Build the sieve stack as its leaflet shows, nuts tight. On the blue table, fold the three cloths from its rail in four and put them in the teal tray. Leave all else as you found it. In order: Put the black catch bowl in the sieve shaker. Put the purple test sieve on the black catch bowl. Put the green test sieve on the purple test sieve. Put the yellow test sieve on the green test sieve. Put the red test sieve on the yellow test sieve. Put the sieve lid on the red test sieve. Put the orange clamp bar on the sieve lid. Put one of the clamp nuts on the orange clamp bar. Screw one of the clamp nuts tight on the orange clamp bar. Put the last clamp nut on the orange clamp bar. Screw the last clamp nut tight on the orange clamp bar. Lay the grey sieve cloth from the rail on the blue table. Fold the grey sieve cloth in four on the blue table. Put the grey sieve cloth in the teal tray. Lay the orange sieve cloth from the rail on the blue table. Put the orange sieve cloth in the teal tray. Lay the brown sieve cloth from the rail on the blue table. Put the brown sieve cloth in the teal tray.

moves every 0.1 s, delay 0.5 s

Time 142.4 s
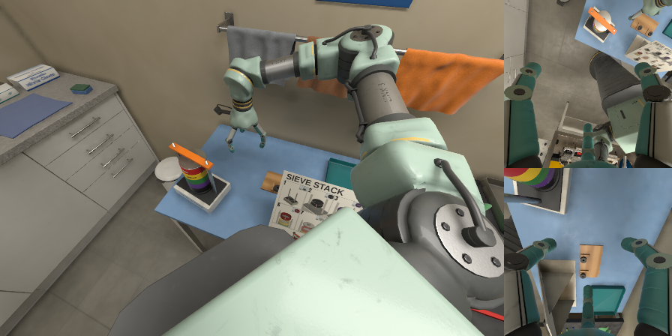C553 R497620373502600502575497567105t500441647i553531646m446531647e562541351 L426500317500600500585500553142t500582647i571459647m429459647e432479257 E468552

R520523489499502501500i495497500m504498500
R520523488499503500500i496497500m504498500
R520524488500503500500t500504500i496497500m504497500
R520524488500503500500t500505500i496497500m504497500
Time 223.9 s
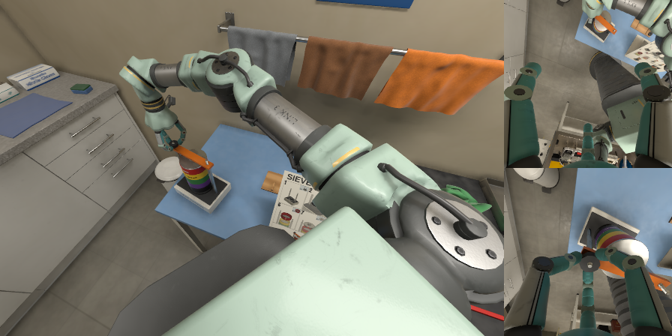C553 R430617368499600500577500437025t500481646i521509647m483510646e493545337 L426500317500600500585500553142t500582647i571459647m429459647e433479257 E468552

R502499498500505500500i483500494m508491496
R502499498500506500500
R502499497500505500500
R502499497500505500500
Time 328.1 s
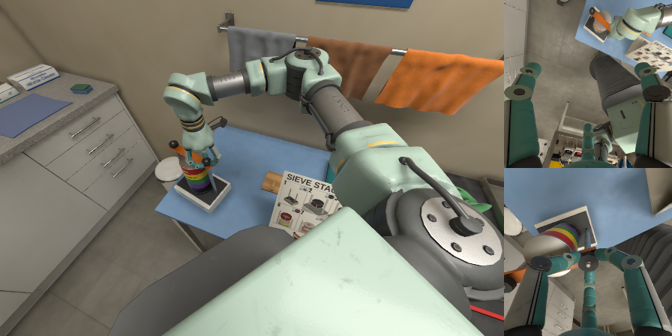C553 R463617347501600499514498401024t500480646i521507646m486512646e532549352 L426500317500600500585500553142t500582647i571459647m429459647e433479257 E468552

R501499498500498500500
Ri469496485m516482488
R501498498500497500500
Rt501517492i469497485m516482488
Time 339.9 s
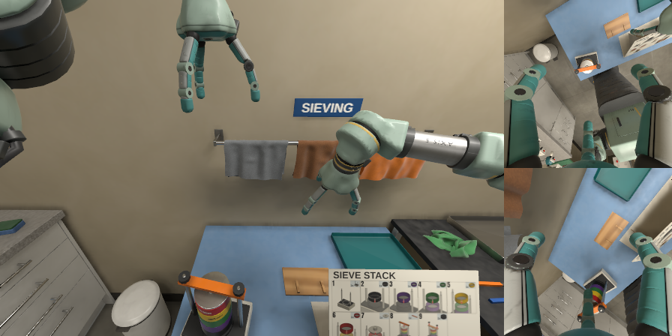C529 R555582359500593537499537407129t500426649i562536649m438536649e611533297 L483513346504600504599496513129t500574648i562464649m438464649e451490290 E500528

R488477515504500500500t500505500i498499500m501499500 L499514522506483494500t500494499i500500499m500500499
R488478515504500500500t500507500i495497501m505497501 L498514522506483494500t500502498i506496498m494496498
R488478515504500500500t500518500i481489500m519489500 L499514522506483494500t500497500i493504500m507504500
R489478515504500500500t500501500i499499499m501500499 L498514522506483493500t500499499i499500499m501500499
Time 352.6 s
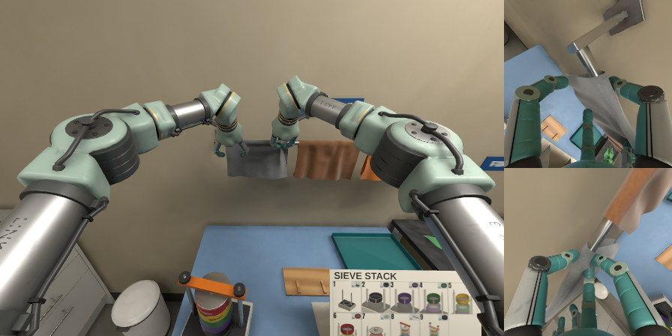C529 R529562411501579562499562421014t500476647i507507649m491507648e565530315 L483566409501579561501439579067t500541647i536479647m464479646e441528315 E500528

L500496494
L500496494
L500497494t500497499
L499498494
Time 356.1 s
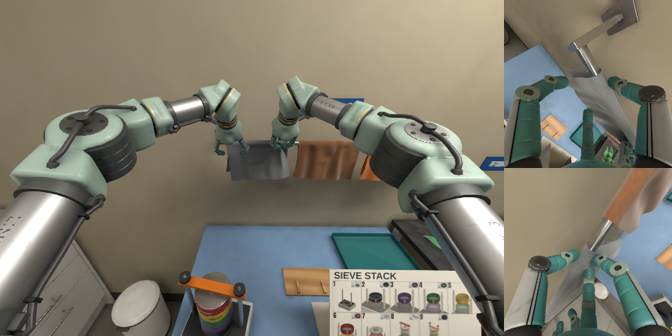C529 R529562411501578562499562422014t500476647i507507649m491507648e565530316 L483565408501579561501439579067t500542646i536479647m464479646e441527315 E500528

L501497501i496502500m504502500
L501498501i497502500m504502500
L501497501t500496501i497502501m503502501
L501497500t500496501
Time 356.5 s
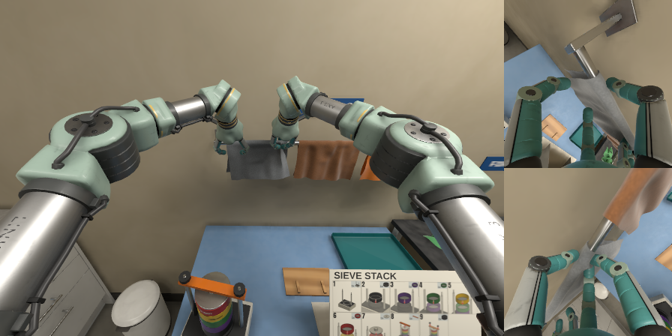C529 R529562411501579562499562422014t500476647i507507649m491507648e565530316 L483564409501579561501438579059t500538646i532482646m468481646e442527315 E500528

L501497500t500496500i496502500m504502500
L501497500t500499500i499501500m501501500
L501498500t500495498i494503498m506503498
L501497500t500496500i497502500m503502500
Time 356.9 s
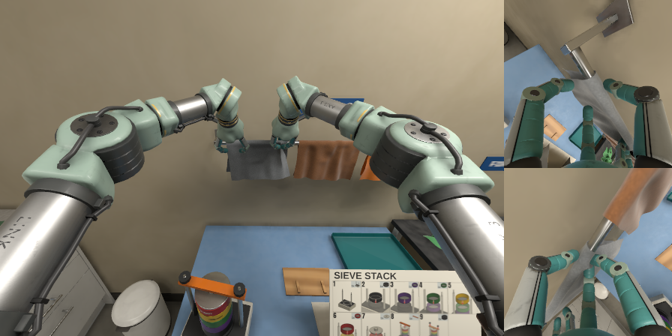C529 R529562411501579562499562422014t500476647i507507649m491507648e565530316 L484564410501579561501439579048t500533646i527484646m473484646e444527315 E500528

L500498500t500495500i497502500m503502500
L500498500
L499499499501500501500t500497499i496502499m504502499
Lt500494498i491505497m508505497
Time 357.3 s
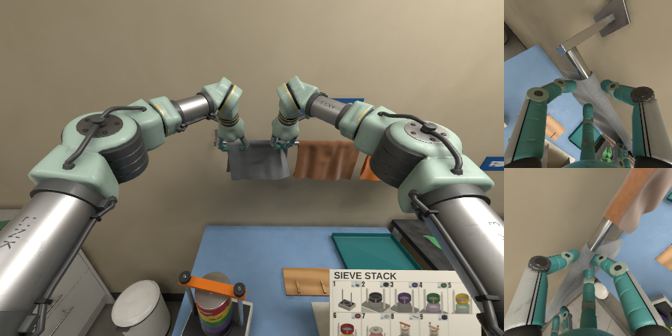C529 R529562411501579562499562422014t500476647i507507649m491507648e565530316 L484563411501579561501439579041t500530646i524486646m476486646e446527316 E500528

Lt500494498m508505497
Lt500494498
Lt500494498i497502499m504502499
Lt500493498i497502499
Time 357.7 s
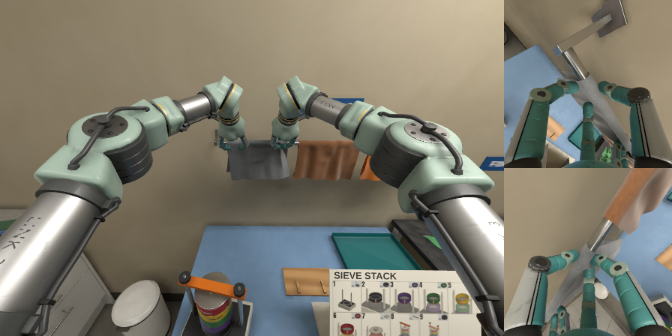C529 R529562411501579562499562422014t500476647i507507649m491507648e565530316 L485563412501579562501438579033t500525646i521488646m479488646e447528316 E500528

L500499497
hold
Lt500493498m502501500
hold
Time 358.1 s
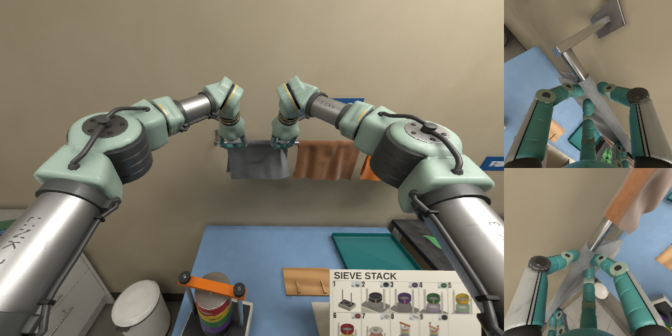C529 R529562411501579562499562421014t500476647i507507649m491507648e565530316 L484562412500578562501438578020t500524646i513492644m487493643e447528316 E500528

Li498502499m502502499
Lt500492497
hold
hold
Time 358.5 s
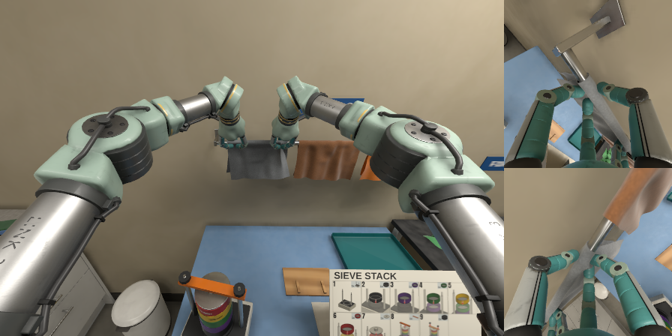C529 R529562411501579562499562421014t500476647i507507649m491507648e565530316 L485562412500578562501438578018t500523646i512492643m488492644e447527316 E500528

hold
hold
hold
hold
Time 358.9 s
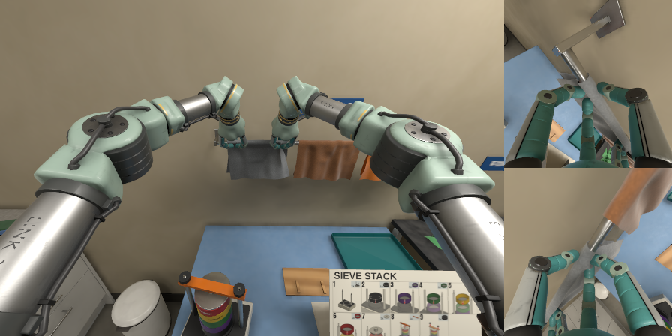C529 R529562411501579562499562421014t500476647i507507649m491507648e565530316 L485562412500578562501438578017t500523647i511492643m489493643e447527316 E500528

hold
hold
hold
hold
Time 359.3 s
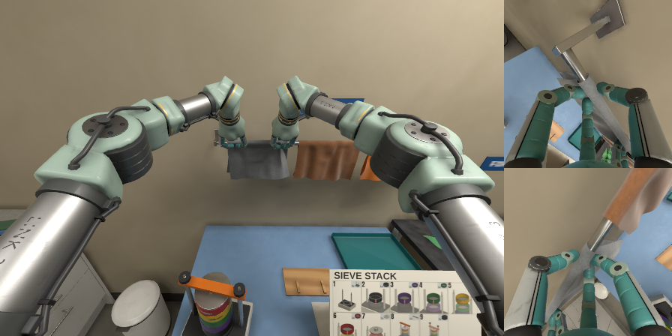C529 R529562411501579562499562421014t500476647i507507649m491507648e565530316 L485562412500578562501438578017t500523647i510493643m489493643e447527316 E500528

hold
hold
hold
hold
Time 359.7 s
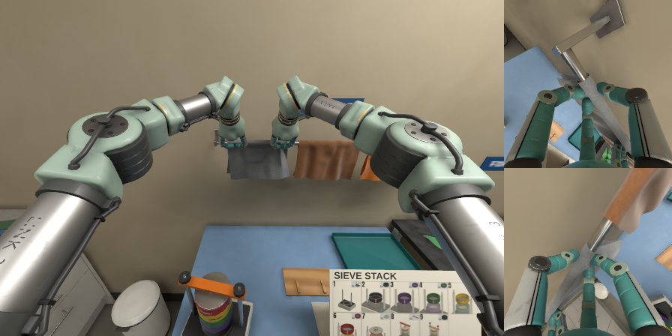C529 R529562411501579562499562421014t500476647i507507649m491507648e565530316 L485562412500578562501438578017t500523647i510493643m489493643e447527316 E500528

hold
hold
hold
hold
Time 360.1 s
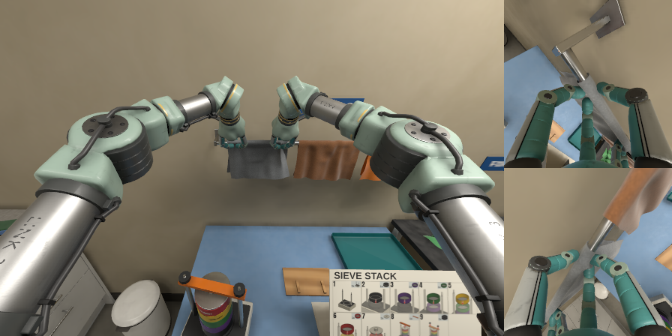C529 R529562411501579562499562421014t500476647i507507649m491507648e565530316 L485562412500578562501438578017t500523647i510493643m489493643e447527316 E500528

hold
hold
hold
hold
hold
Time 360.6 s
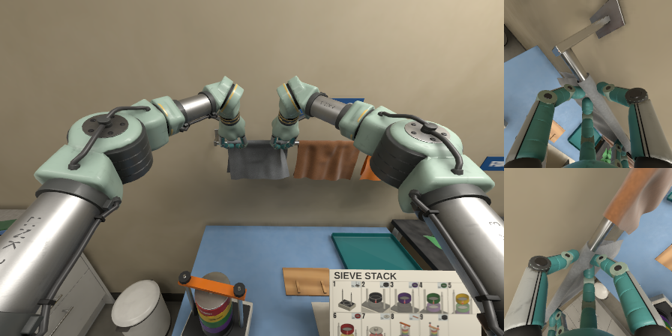C529 R529562411501579562499562421014t500476647i507507649m491507648e565530316 L485562412500578562501438578017t500523647i510493643m489493643e447527316 E500528

hold
R500498497 L499498497
R500497497t500512495i483487488m515489490 L499497496t500489496i495504498m505504498
R500497496t500514494i482487487m516488489 Lt500488496i494505497m506505497
R499496496m517488489 L500496496m506505497
R499495495 L500496496t500487495i494506497m505505497
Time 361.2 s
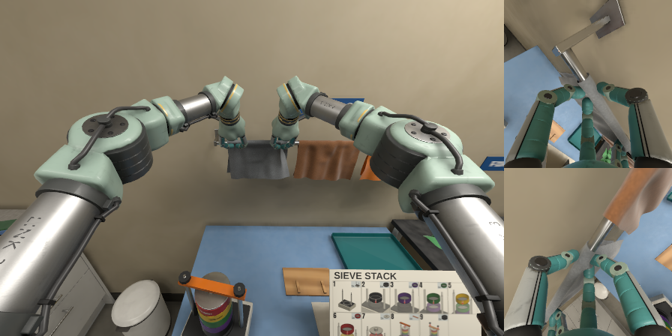C529 R529562411501579562499562421014t500476647i507507649m491507648e565530316 L485562412500578562501438578017t500523647i510493643m489493643e447527316 E500528

Ri482487487 L500496495m505505497
R499494495 L499496495
L499497496t500488495
R500497497 L499497497i496505497m504505497
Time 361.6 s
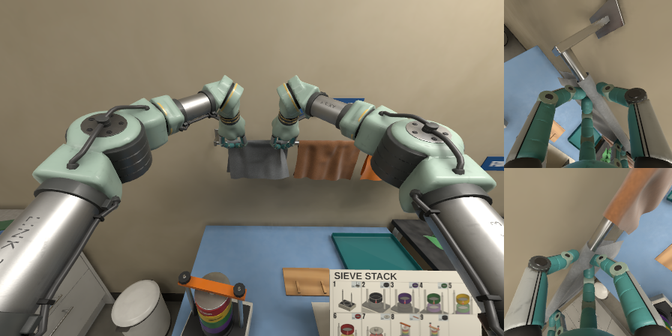C529 R529562411501579562499562421013t500476647i506506649m491507648e566530315 L485562411500578562501438578013t500522647i508493643m492493643e447527315 E500528

R500499500t500506498i483490489m515492491 L500499499
Rt500503499i482491488m516493490 L500499500t500496499i495503498m505502498
R500498501 L500498500
R500498501 Lt500496499
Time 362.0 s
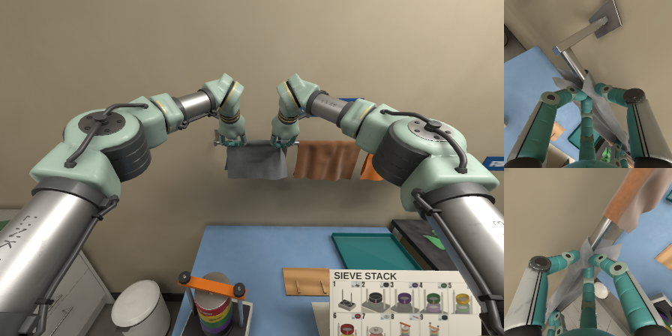C529 R528560410501578562499562422007t500482645i506504648m492504648e566529315 L485560411500578562501438578006t500517645i506495642m493495642e447526315 E500528

R500497501 L500497499t500495498i495503497m506503497
R500496501m517492490 L499497499
R500495501 L499496499t500495498m506503497
R500495502 L499496499
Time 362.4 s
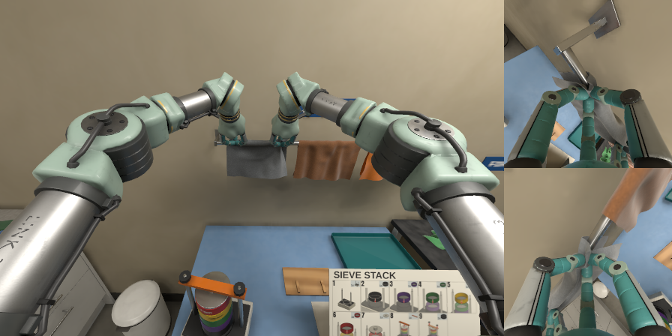C529 R528560410501579562499562421003t500487643i506503648m492503647e565529316 L485560411500578562501438578001t500512643i505497642m494497642e447526316 E500528

R500495502i481489488 L500496499
R500495502 L500497499t500494498i494504497m506504497
hold
Lm507504497
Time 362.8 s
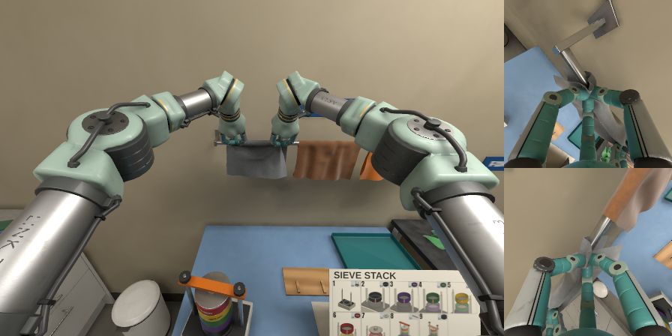C529 R528559410501579561498561421003t500487643i506504648m492503647e565529315 L485559411500578562501438578000t500512644i505496642m494496642e448526315 E500528

L499499498t500494497i493505496
R500500501t500503499 Lt500493497m508505496
hold
R500501499 L499499498
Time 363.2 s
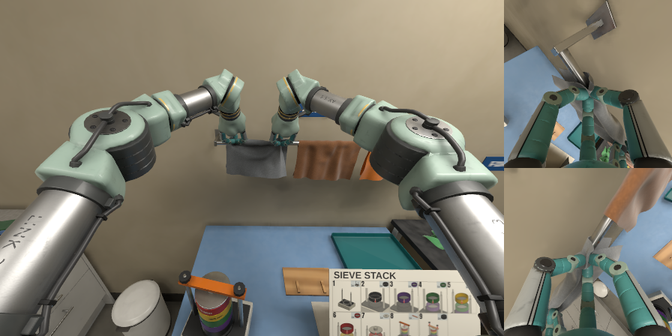C529 R528558410501579561498561421003t500488643i506504649m492504647e564528316 L485558412500578562501438578000t500511644i505496643m494496643e449526316 E500528

Li492505495
L500498498t500492496
R500500499
R500500498 L500498497
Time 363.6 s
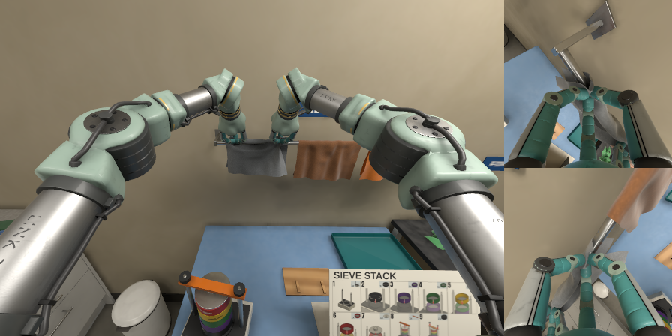C529 R528557410501579562499562422003t500487643i506501648m492501647e564528315 L485558412500578562501438578000t500511645i505497643m494497644e449526315 E500528

hold
R500499497 L499497496
R500498496 L499497496
R500497496 L499496495
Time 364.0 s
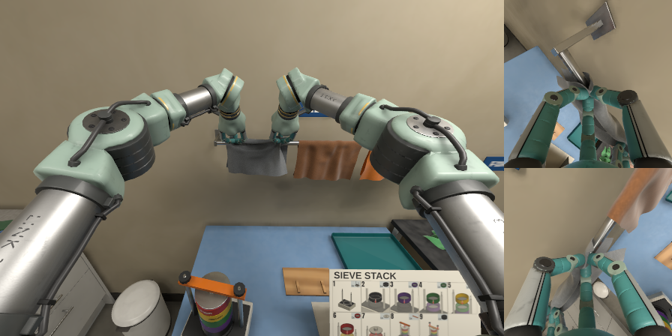C529 R528557410501578562499562422003t500487643i506501648m492501647e564528315 L485558411500578562501438578000t500511645i505497643m494497644e449525315 E500528

R500496495 L499496494
R500494494 L499494493
R500494493 L499494493
hold
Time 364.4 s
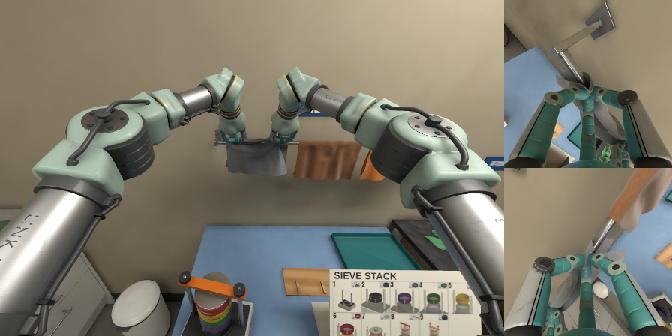C529 R528557410501579562499562421003t500487643i506501648m492500647e565527315 L485557411500578562501438578000t500511645i505497643m494497644e448525314 E500528

hold
hold
hold
hold
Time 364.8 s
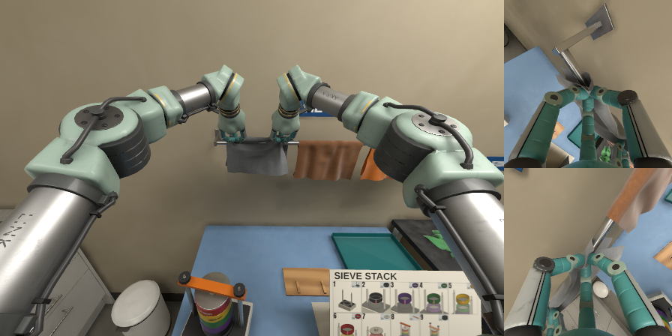C529 R528556408501578562499562422003t500487643i506501648m492500647e565526314 L485556409500578562501438578000t500511645i505497643m494497644e447524314 E500528

L500499497
hold
hold
hold
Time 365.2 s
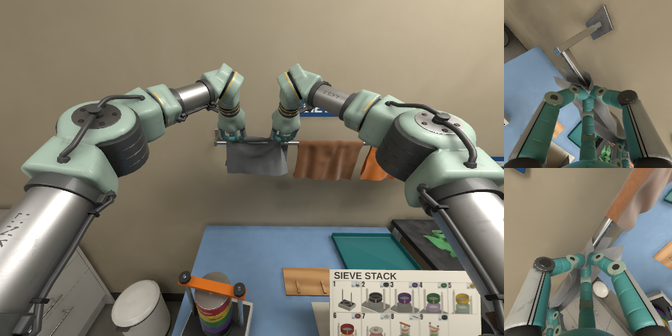C529 R528556408501579562499562422003t500487643i506501648m492500647e566526314 L485556409500578562501438578000t500511645i505497643m494497644e447523314 E500528

hold
hold
hold
hold
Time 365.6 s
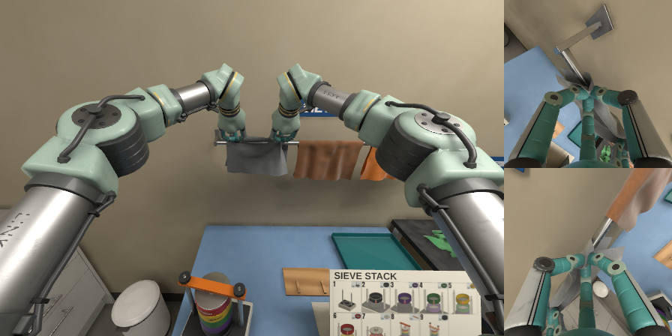C529 R528556408501579562499562421003t500487643i506501648m492500647e566526314 L485556409500578562501438578000t500511645i505497643m494497644e447523314 E500528

hold
hold
hold
hold
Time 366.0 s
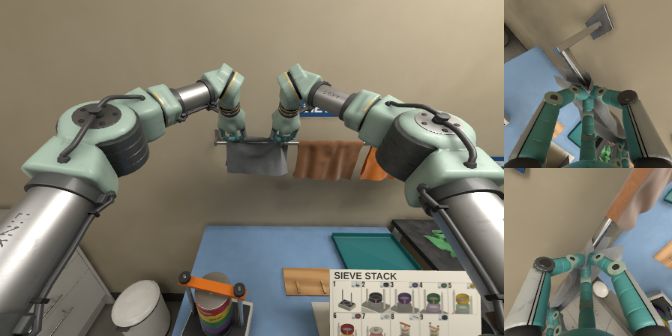C529 R528556408501579562499562421003t500487643i506501648m492500647e566526314 L485556409500578562501438578000t500511645i505497643m494497644e447523314 E500528

hold
R500493497t500505498i480491487m519494489 L499494496t500491496i491506494m510506494
R500488496501500500500t500506498i479491486m520493488 L499488495501500500500t500490495i490506493m511506493
R500480494503500500500 L499480494502500500500i489506493
R500475493504500500500 L499475493503500499500
R500472492504500500500i478490486 L499473492504500499500
R500471492503500500500 L499472491504500500500
R500472492503500500500 L498472491504500500500m511507493
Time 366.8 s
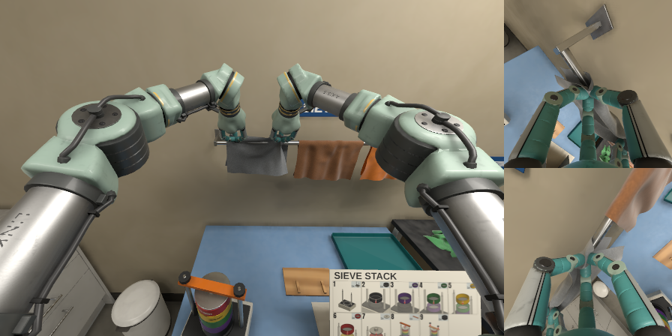C529 R528555408501579562499562421003t500487643i506501648m492500647e565525313 L485555409500578562501438578000t500511645i505497643m494496644e447523313 E500528

R500472492504500500500t500506497 L498472492504500500500
R500472491504500500500 L499472492504500500500
R500472491504500500500 L499473491504500500500
R500472490504500500500 L500473489504500500500
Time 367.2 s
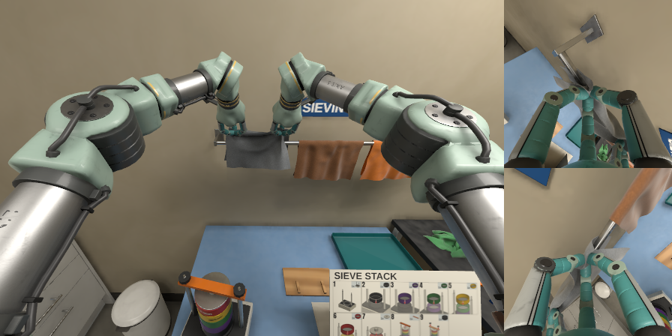C529 R528547407501576565499565424003t500487644i506501648m492500647e566521312 L485547408501576565501435576000t500511645i505497643m494496644e446518311 E500528

R501473490504500500500 L499473489503500500500
R500473489504500500500 L499472489503500500500
R500473488504500500500 L499473489504500500500
R500475486504500500500 L499475486504501500500
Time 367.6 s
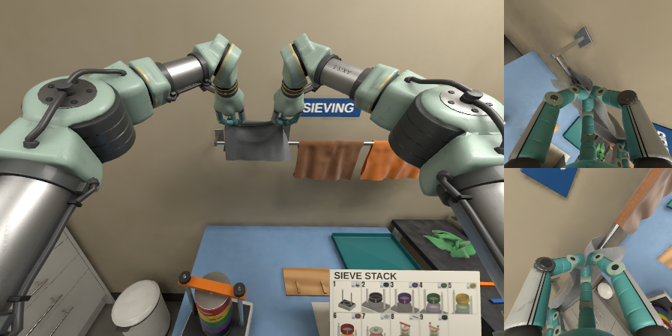C529 R528537405501573568499568427003t500487644i506500648m492500647e567516309 L485537406501573568501432573000t500511645i505497643m494496644e446514309 E500528

R500477483504500500500 L499478482504501499500
R500481478 L498481478503500499500
R499485474 L498486474
R499491472 L499491472
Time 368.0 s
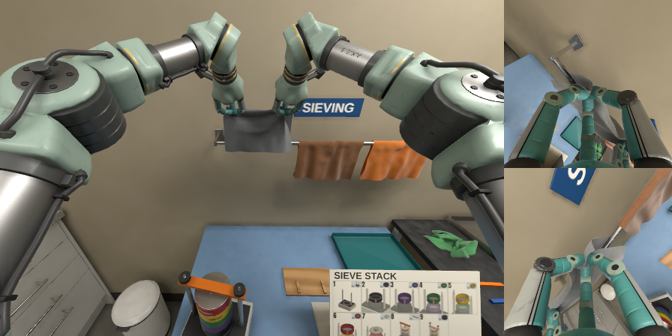C529 R528528402501570571499571430003t500487644i506500648m492500647e568512307 L484528403501570571501429570000t500511645i505497643m494496644e445509306 E500528

R500495472 L499495471
R500498474 L499497473
R500499476 L499499476
R500499481 L499499481
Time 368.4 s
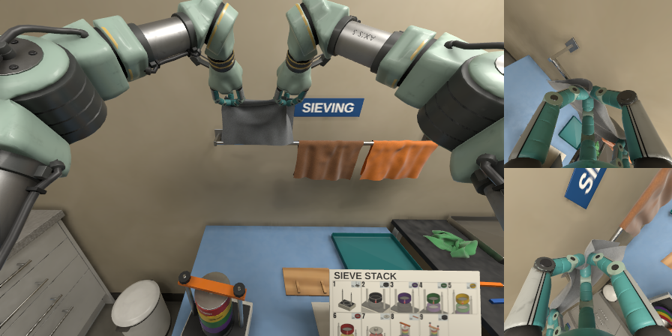C529 R528521396501567574499574433003t500487644i506500648m492500647e572508303 L484521398502567574501426567000t500511645i505497643m494496644e439504302 E500528

R500499485 L500500486
L500499491
R499499495
hold
